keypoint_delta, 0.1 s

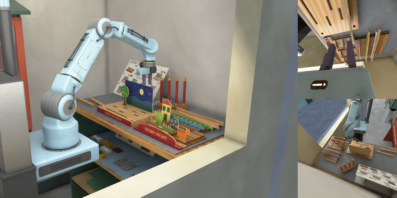R 7 385 1651, 1 100 0, 76 -1 65, 30. Camera 603, 0 28 96, 100 -1 0

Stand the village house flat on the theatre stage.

R537504464500500500500500500
